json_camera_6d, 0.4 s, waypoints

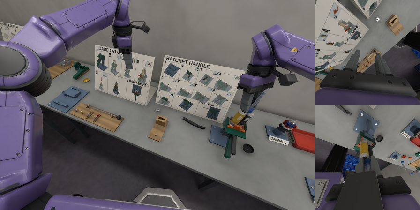R 337 5 449, 10 86 50, 96 -22 19, 22. L -128 -190 550, 0 65 76, 13 75 -65, 46. Base. Camera 608, 0 -65 -76
{"right": {"position": [0.337, 0.005, 0.449], "rotation": [-0.275, -0.461, 0.844, 0.956, -0.224, 0.189], "gripper": 0.022}, "left": {"position": [-0.128, -0.190, 0.550], "rotation": [0.991, -0.103, 0.087, 0.134, 0.752, -0.646], "gripper": 0.046}, "base": [0.000, 0.000, 0.000]}

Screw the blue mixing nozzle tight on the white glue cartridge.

{"right": {"position": [0.340, 0.005, 0.449], "rotation": [0.039, -0.492, 0.870, 0.999, 0.028, -0.029], "gripper": 0.000}, "left": {"position": [-0.128, -0.190, 0.550], "rotation": [0.991, -0.103, 0.086, 0.134, 0.752, -0.646], "gripper": 0.046}, "base": [0.000, 0.000, 0.000]}
